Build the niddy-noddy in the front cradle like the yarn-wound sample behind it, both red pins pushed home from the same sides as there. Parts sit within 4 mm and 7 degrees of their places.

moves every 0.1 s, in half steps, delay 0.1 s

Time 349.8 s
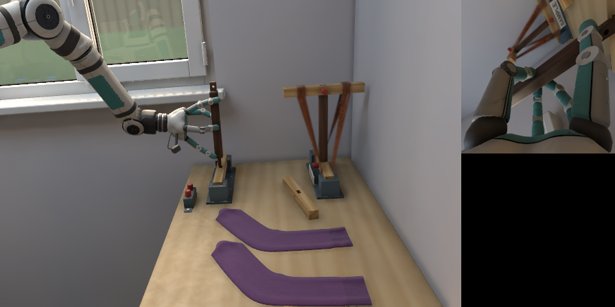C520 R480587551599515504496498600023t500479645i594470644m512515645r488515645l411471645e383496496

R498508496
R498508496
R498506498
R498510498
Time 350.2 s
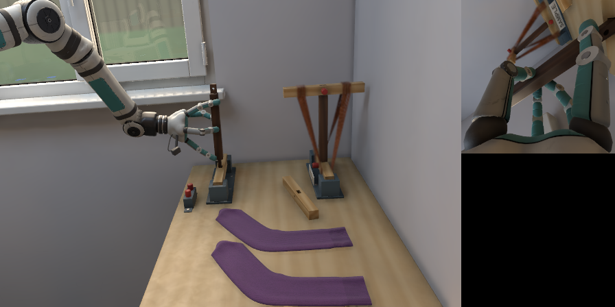C520 R480588550599515504496498600023t500479645i594470644m512514645r487515645l411471645e384498497

R498514498498500500500
R496518496
R496522496
R498496498m504478490r498479490
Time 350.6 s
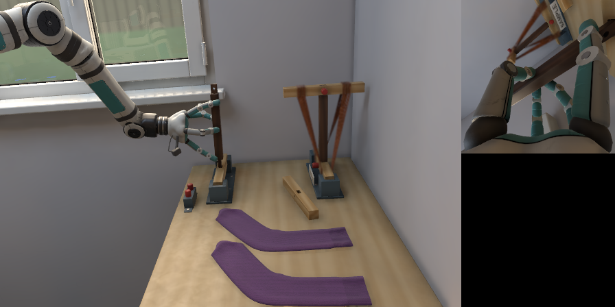C520 R480589551599514504496499600025t500479645i594470644m512515645r484514645l411471645e384500497

hold
R498494498502500500500m502478489r501479489
hold
hold
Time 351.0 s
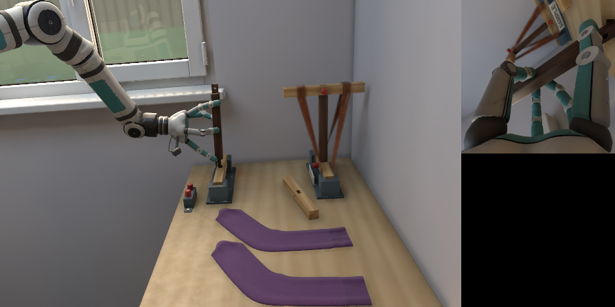C520 R480589551599515504496499600025t500479645i594470644m512515645r484515645l411471645e383498497

Rr502479490
R498494496
R498492496
R496492496500502500500m501478489r503479489
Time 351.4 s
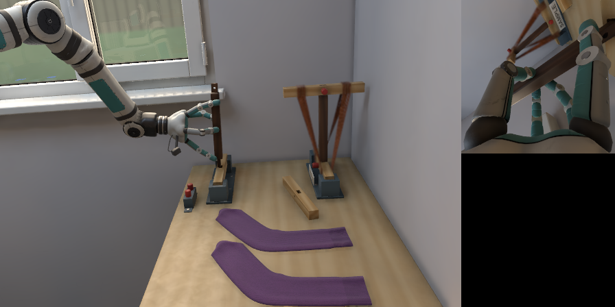C520 R480589550599515504496499600025t500479645i594470644m513515645r485515645l411471645e383498497

R494494496498504496500
R494494498498504494500
hold
Rm500478489r504479489
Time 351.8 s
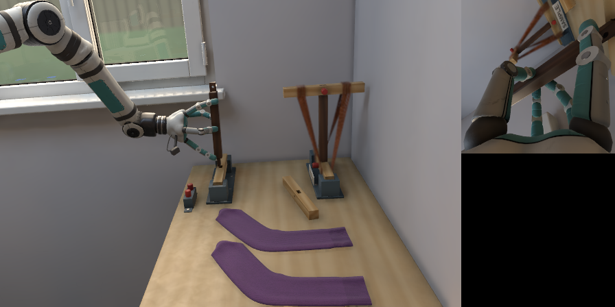C520 R479588550599512501499500600025t500479645i594470644m513515646r485515645l411471645e383499497

R498498496
hold
R500498498
R502500500m499478488r505479488
R504502500
hold
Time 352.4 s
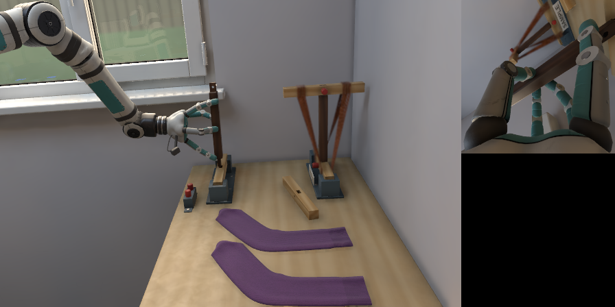C520 R480588550599512501499500600025t500480645i594470644m513515645r485515645l411471645e383499497

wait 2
Rm497478488r506479488
hold
R498498500
R498500500
R498502498
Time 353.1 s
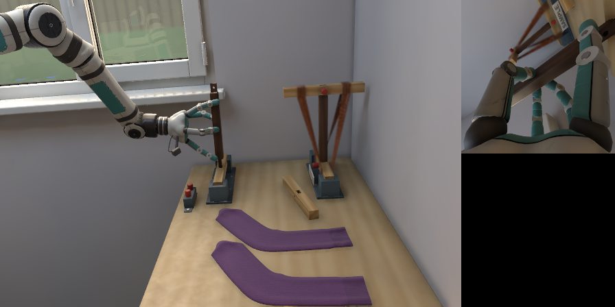C520 R480589551599512501499500600025t500480644i594470644m513515645r486515645l411471645e383501498

R498502496
R498504496t499529478m496478488r507479488
R498506496
R498508496
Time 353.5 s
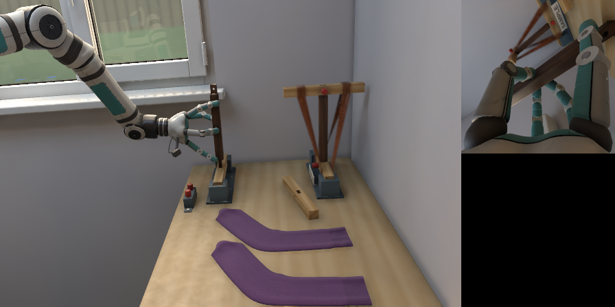C520 R480590551599512501499500600025t500480644i594470644m513515645r486515645l411471645e383502498

R498508496
R498508496
R498508496t499529479m495478488r508479488
R498508496500500498500
